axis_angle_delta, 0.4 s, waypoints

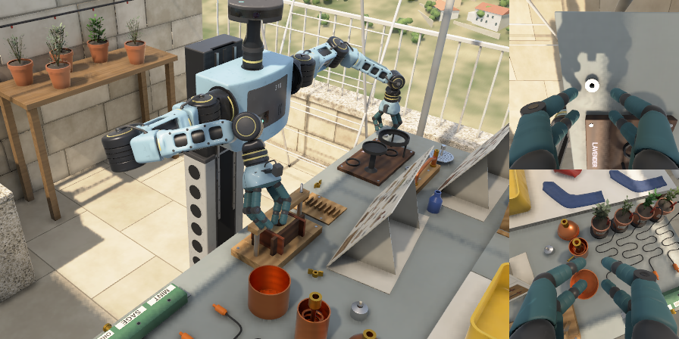R 436 -394 312, 51 -21 -83, -31 -95 5, 21, tips 18 -18 131, 19 18 131, -19 18 131, -19 -18 131. L 213 723 46, 0 0 -100, 100 0 0, 43, tips 18 30 131, 19 -30 131, -19 -30 131, -19 30 131. Base. Camera 961 -1130 1008, -52 67 -53, 78 63 3

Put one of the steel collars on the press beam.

right position: 0.0 0.0 0.0; gripper: 2.1; thumb: 0.0 0.0 0.0; index: 0.0 0.0 0.0; middle: 0.0 0.0 0.0; ring: 0.0 0.0 0.0
left position: -0.1 -0.2 -0.9; gripper: 4.3; thumb: 0.0 0.0 0.0; index: 0.0 0.1 0.0; middle: 0.0 0.1 0.0; ring: 0.0 -0.2 0.0
base: 0.0 0.0 0.0
